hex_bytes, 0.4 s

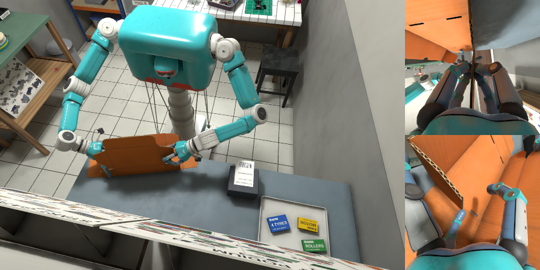R -402 926 486, 77 64 -2, 10 -15 -98, 126, tips 0 -98 106, 40 0 123, 0 99 106, -27 0 123. L -167 866 446, -85 52 -12, 41 50 -76, 0, tips 0 8 121, 5 0 123, 0 -5 122, -10 0 121. Base. Camera 1747, -1 84 55, 100 2 0

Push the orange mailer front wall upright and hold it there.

868802871800800800000800800800800800800800800800800800800800800800800800800FFF80080E80F8008008008008007F380080080D800800800
